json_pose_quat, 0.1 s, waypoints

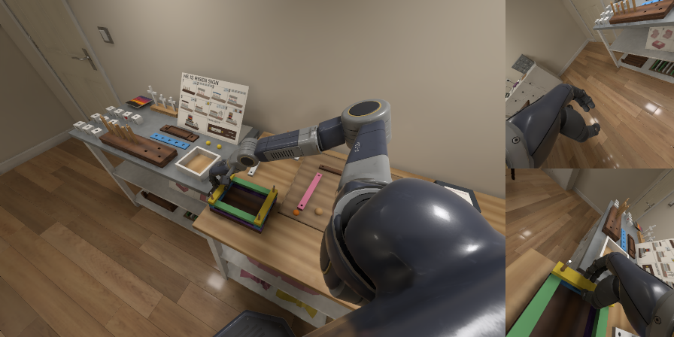R 547 -205 77, 1 2 -100, 87 49 1, 18, tips 15 30 124, 24 63 125, 5 63 125, -10 43 56, -22 42 50. L 386 410 250, 0 0 -100, -99 -17 0, 32, tips 15 -23 124, 23 -70 125, 7 -70 125, -10 -40 66, -22 -39 59. Base. Head -34 46. Camera 99 -45 655, 57 -39 -72, -56 -83 0
{"right": {"position": [0.547, -0.205, 0.077], "rotation": [0.001, -0.506, -0.863, -0.009], "gripper": 0.018, "thumb": [0.015, 0.030, 0.124], "index": [0.024, 0.063, 0.125], "middle": [0.005, 0.063, 0.125], "ring": [-0.010, 0.043, 0.056], "little": [-0.022, 0.042, 0.050]}, "left": {"position": [0.386, 0.410, 0.250], "rotation": [0.000, -0.765, 0.644, -0.001], "gripper": 0.032, "thumb": [0.015, -0.023, 0.124], "index": [0.023, -0.070, 0.125], "middle": [0.007, -0.070, 0.125], "ring": [-0.010, -0.040, 0.066], "little": [-0.022, -0.039, 0.059]}, "base": [0.000, 0.000, 0.000], "head": [-0.600, 0.804]}

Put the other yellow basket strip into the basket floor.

{"right": {"position": [0.546, -0.206, 0.076], "rotation": [0.002, -0.505, -0.863, -0.009], "gripper": 0.024, "thumb": [0.015, 0.026, 0.124], "index": [0.024, 0.066, 0.125], "middle": [0.006, 0.067, 0.125], "ring": [-0.010, 0.042, 0.057], "little": [-0.021, 0.041, 0.051]}, "left": {"position": [0.386, 0.410, 0.251], "rotation": [0.001, -0.765, 0.644, -0.002], "thumb": [0.015, -0.022, 0.124], "middle": [0.006, -0.071, 0.125], "ring": [-0.010, -0.041, 0.065], "little": [-0.021, -0.039, 0.058]}, "head": [-0.590, 0.801]}
